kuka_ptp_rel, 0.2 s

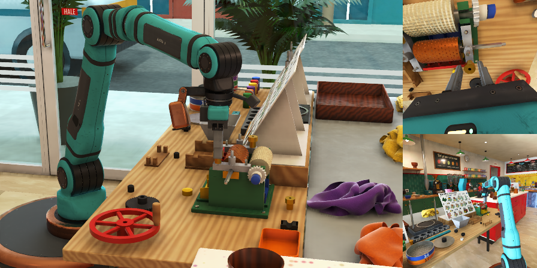R joints 45 18 80 0 82 132, 614 -544 938, 0 0 -100, 6 -100 0, 35. Base. Camera 762 -1933 1414, -13 95 -30, 99 14 1

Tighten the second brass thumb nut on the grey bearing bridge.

PTP_REL {A1 0.00, A2 -0.01, A3 -0.04, A4 0.00, A5 0.05, A6 0.01}
GRIP(40.0)
